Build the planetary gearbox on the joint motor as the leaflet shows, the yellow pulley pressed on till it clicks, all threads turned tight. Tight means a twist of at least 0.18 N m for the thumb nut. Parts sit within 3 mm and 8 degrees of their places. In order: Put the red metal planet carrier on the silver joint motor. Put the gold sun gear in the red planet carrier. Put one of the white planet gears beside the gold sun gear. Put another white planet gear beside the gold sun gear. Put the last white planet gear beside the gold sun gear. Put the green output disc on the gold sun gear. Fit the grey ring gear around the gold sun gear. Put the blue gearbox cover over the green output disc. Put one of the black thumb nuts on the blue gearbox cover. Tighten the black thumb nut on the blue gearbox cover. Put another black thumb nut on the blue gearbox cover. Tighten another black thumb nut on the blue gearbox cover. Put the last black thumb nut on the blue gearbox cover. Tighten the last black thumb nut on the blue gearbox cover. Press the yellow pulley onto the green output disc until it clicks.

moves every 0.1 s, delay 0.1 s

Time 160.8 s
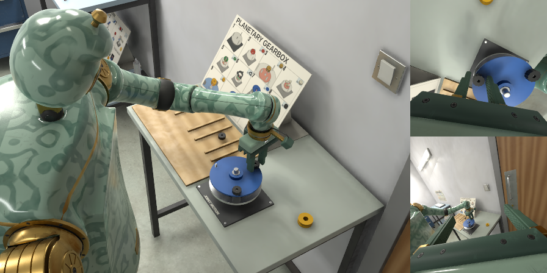C543 R535639316533507594594505467110e463683262 L539744473500600500431500428034e471699499

L499500500500442500500e500499501
L500500500500443500500
L500500500500442500500
L500499501500442500500
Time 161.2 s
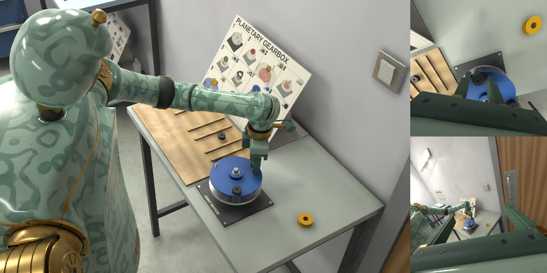C543 R535639316533507594594505467110e463683262 L538745473500600499507499400034e471698500

L499499500500442500500e500499501
L499499500500442500500
L499500500500442500500
L500499500500442500500
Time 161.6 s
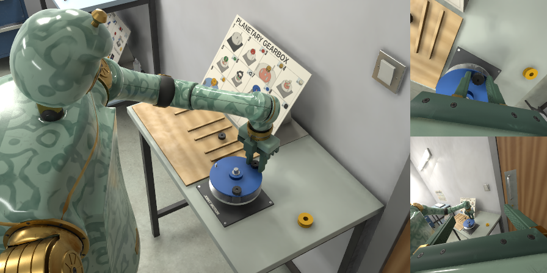C543 R535639316533507594594505467110e463683262 L538745473500600499579499439034e471697500

L500500500500442500500e501499500
L500500500500443500500
L499500500500442501500
L499499500500442501500
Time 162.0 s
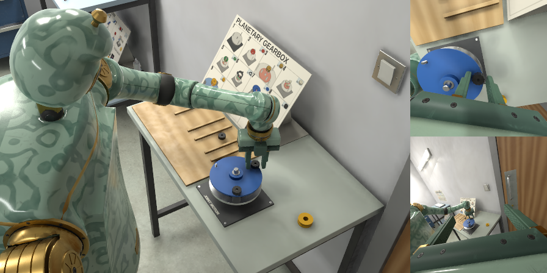C543 R535639316533507594594505467110e463683263 L538745473501600499596500528034e471696502

L500499500500442500500e501499501
L500499500500442500500
L499500500500442500500
L500500500500442500500
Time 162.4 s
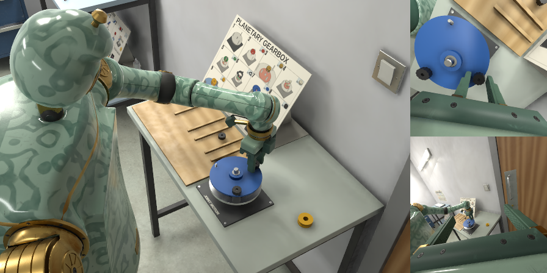C543 R535639316533507594594505467110e463683262 L538745473500600499552501585034e472695502

L500500500500442500500e500498501
L500499500500442500500
L499499500500442500500
L499500500500442500500
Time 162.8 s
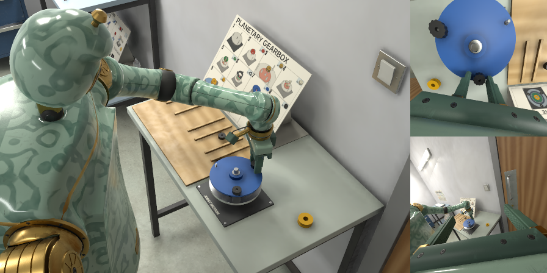C543 R535639316533507594594505467110e463683262 L539744473501600499471501596034e472694503

L500500500500442500500e500499501
L500500500500442500500
L499499500500445500466
L499499500500462500500
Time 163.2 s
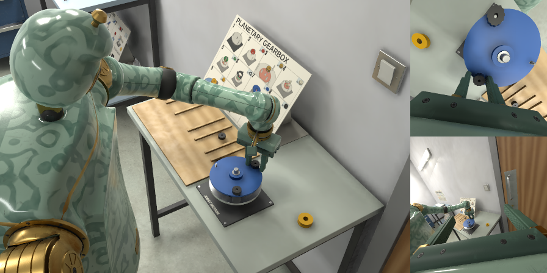C543 R535639316533507594594505467110e463683263 L539745473500600499409501541034e472693503

L500499500500481500500
L500500500500493500500
hold
hold
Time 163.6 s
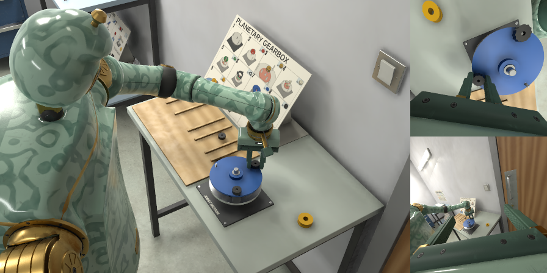C543 R535639316533507594594505467110e463683263 L538744473500600500400500506025e473692504

hold
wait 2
L500500500500504500500
L500500500500511500500
L500500500499530500500e499504498
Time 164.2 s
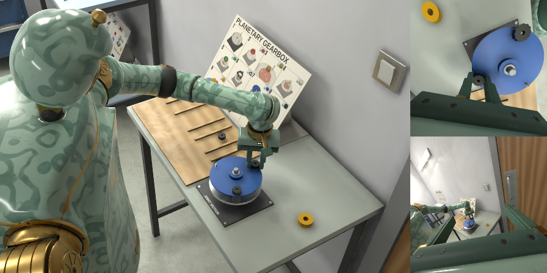C543 R535639316533507594594505467110e463683262 L538744473500600500400500510025e473692504

L500500500499549500500
L501500500499559500500
L501500500500562499500
L501500500500562499500e498504497
